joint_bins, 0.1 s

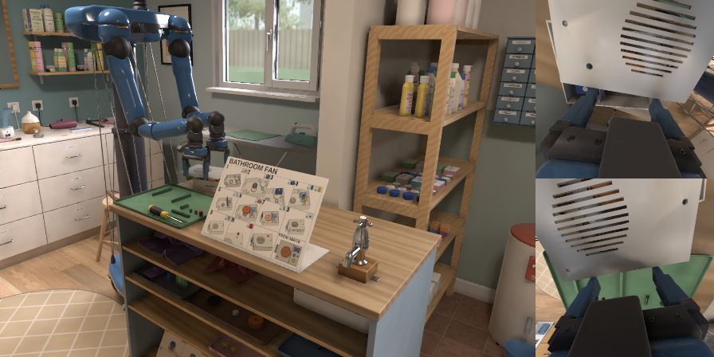R joints -2 10 94 -1 -104 -92, 496 -206 103, 0 -2 -100, 100 7 0, 94. L joints -30 18 83 0 -101 -55, 482 -18 103, 0 1 -100, -100 -7 0, 94. Torso joints 833. Base. Camera 1594 -1594 639, -45 84 -30, 88 47 2

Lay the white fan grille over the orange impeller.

121 134 120 128 130 129 255 135 126 132 128 127 127 255 128 128 128 128
